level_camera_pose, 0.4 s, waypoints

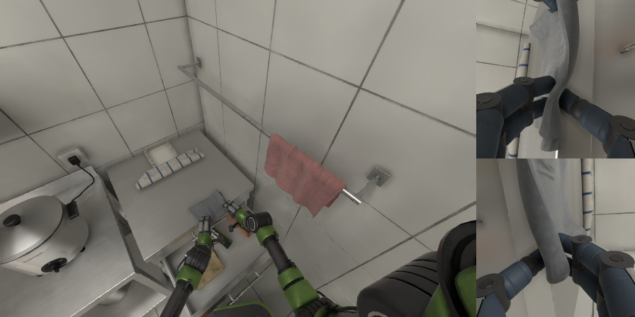R -55 854 455, -68 27 68, -17 -96 22, 0, tips 0 -11 147, 12 6 148, -12 5 148. L -143 858 386, -7 23 97, 17 96 -22, 0, tips 0 8 143, 12 -8 145, -12 -9 146. Base. Head -8 48. Camera 1140, 0 74 67, 100 0 0
R486714364432527568483404522000t500500500i500500500m500500500 L464714347493523597517596478000t500500500i500500500m500500500 B500500500 E500500

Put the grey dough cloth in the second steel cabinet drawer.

R487709357433533567480406527000t500514494i500491495m500489495 L465709340495528596521594473000t500497499i500502499m500502499 E499500
